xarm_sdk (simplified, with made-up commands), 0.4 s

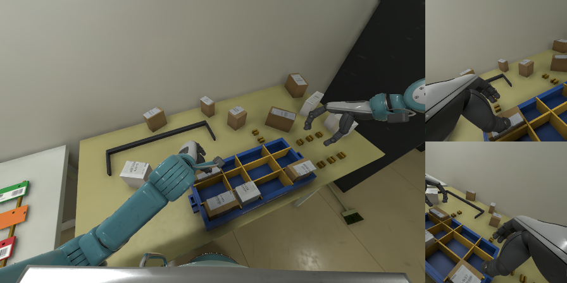R 470 -311 217, -19 32 -93, 87 50 0, 56, tips 15 12 124, 21 82 126, 4 82 125. L 412 30 142, 19 -42 -89, -91 -42 0, 47, tips 15 -16 125, 21 -78 126, 4 -78 126. Base. Head 1 52. Camera 125 1 611, 62 1 -79, 2 -100 0
right.set_servo_cartesian([469.8, -310.6, 216.7, -180.0, -22.0, 120.0])
right.set_gripper_position(492)
right.move_thumb(15.3, 11.7, 124.3)
right.move_index(20.9, 82.1, 125.9)
right.move_middle(4.4, 82.4, 125.5)
left.set_servo_cartesian([412.4, 30.4, 141.8, -179.8, -27.4, -65.5])
left.set_gripper_position(416)
left.move_thumb(15.3, -15.7, 124.6)
left.move_index(21.2, -77.6, 125.7)
left.move_middle(4.0, -77.9, 125.7)
base.move(0.0, 0.0, 0.0)
head.move(1.0, 51.9)

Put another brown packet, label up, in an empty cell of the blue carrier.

right.set_gripper_position(496)
right.move_thumb(15.5, 11.0, 125.0)
right.move_index(20.9, 82.3, 125.9)
right.move_middle(4.4, 82.5, 125.5)
left.set_servo_cartesian([412.6, 30.3, 141.6, -179.7, -27.4, -65.5])
left.set_gripper_position(413)
left.move_thumb(15.3, -16.2, 123.8)
left.move_index(21.1, -78.2, 125.7)
left.move_middle(4.1, -78.2, 125.7)
base.move(8.2, -14.1, -1.0)
head.move(0.8, 52.0)
